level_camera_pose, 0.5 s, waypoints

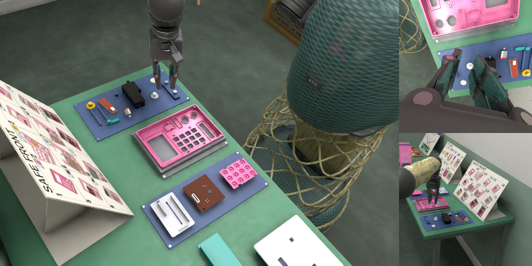R -37 683 734, 0 100 0, -99 0 -13, 25. Camera 799, 7 78 62, 100 -8 0
R491671434500600500401500487025

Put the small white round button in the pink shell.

R483685439500600500406500465025
